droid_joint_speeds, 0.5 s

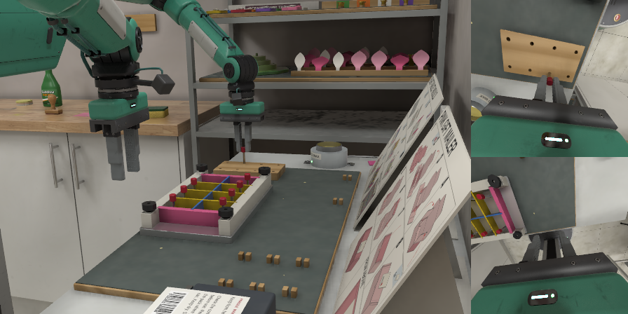R joints 88 25 -114 129 -108 72 -73, 361 -59 999, 0 0 -100, 0 -100 0, 40. L joints 66 86 -104 110 73 -55 -60, 389 511 899, 1 -1 -100, -100 0 -1, 13. Torso joints 789. Base. Camera 800 -799 1231, -31 92 -25, 95 31 -4

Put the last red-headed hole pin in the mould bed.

[0.00, 0.00, 0.00, 0.00, 0.00, 0.00, -0.01, 0.64, 0.10, 0.10, 0.18, 0.34, 0.02, -0.32, 0.18, 0.91, 0.000, 0.000, 0.000, 0.000]
